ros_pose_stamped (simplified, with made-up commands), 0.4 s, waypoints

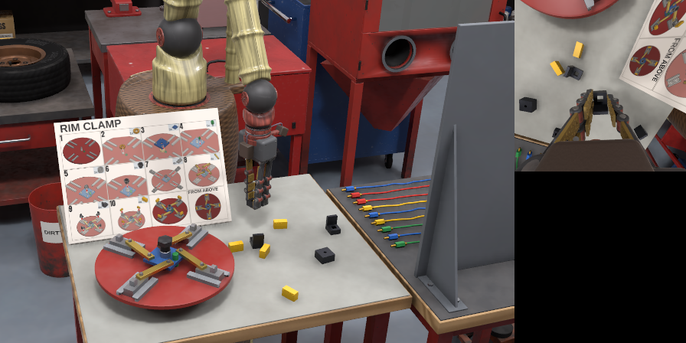R 501 56 92, -1 1 -100, -94 -34 0, 27. Base. Camera 2006 -618 1041, -81 36 -47, 39 92 4
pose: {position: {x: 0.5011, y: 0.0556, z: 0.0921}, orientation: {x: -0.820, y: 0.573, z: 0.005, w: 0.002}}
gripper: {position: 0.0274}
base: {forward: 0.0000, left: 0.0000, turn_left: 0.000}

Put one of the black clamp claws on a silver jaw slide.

pose: {position: {x: 0.5628, y: -0.0728, z: 0.1238}, orientation: {x: -0.891, y: 0.453, z: -0.002, w: 0.001}}
gripper: {position: 0.0174}
